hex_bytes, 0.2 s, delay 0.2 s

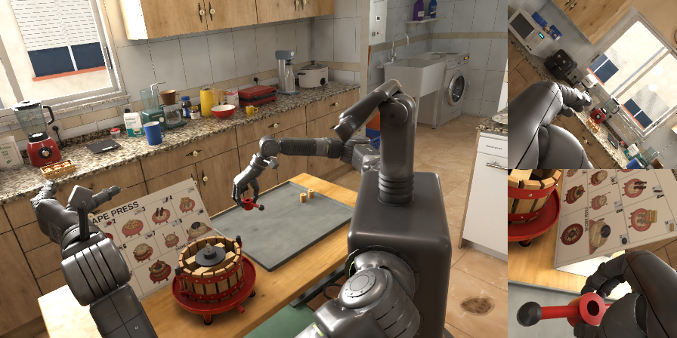R -85 634 1121, 0 100 1, -96 0 -27, 26, tips 15 25 124, 24 66 125, 6 65 125, -10 42 56, -22 42 51. L -344 268 576, 1 -2 100, 99 16 0, 96, tips 15 12 123, 21 -106 124, 4 -106 125, -13 -107 122, -28 -104 102. Base. Camera 1622, -4 41 91, 100 10 0

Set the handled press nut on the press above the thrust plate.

9B498976C7F781172AE23800800800800800800800800800800800800800800800800800800800800800000800800800800800800800800800800800800800800800800800800
